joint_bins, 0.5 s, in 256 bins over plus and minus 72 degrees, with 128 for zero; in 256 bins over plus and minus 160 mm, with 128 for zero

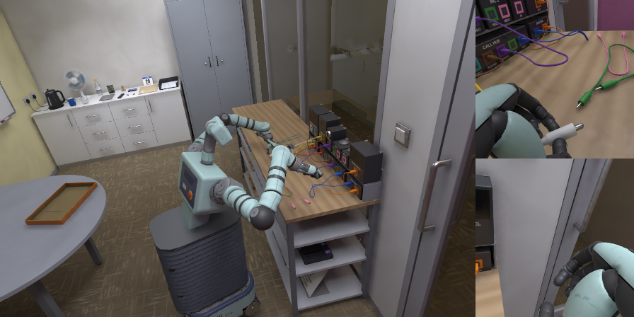R joints 151 122 -96 131 -140 112 -110, 472 -403 242, 46 24 -85, 47 -88 0, 13, tips 14 21 90, 14 57 91, 5 37 62. L joints 125 59 -129 71 -155 -74 -34, 597 162 47, -50 -30 -81, -51 86 0, 1, tips 14 -28 90, 15 -47 91, 6 -37 55. Torso joints 97. Base. Camera -255 -1294 1013, 34 80 -49, 88 -45 -13

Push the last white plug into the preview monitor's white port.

128 128 128 128 128 128 128 41 128 128 128 128 128 128 128 128 128 128 128 128 128 128 128 128 0 129 128 128 128 128 128 128 127 127 128 128 128 128
